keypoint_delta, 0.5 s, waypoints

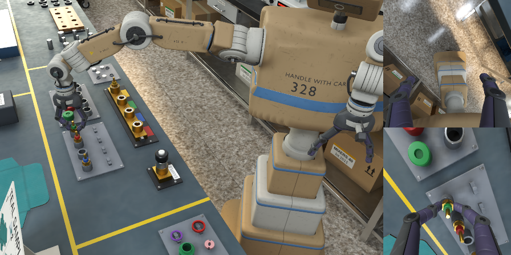R -382 789 967, 0 100 0, 100 0 -5, 18, tips 0 -16 146, 0 18 146. L 420 635 693, 0 100 0, -99 0 15, 126, tips 0 75 146, 0 -74 147. Base. Camera 828, 2 63 78, 100 -4 0

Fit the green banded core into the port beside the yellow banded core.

R501487500516500499482500501t500517492i500475490 L500500500500500500500500500
